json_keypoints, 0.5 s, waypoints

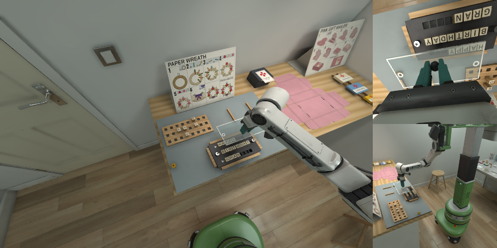R 660 -198 115, 0 -1 -100, -1 100 -1, 21. Base. Head -20 61. Camera 504 172 670, 46 -17 -87, -34 -94 0
{"arm": {"points": [659.5, -196.7, 235.2, 659.9, -218.1, 115.4, 659.7, -177.2, 115.1]}, "base": [0.0, 0.0, 0.000], "head": [-0.351, 1.063]}

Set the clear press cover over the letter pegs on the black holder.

{"arm": {"points": [595.9, -142.2, 230.0, 595.6, -157.5, 110.1, 595.5, -127.4, 110.0]}, "base": [0.0, 0.1, 0.000], "head": [-0.348, 1.063]}
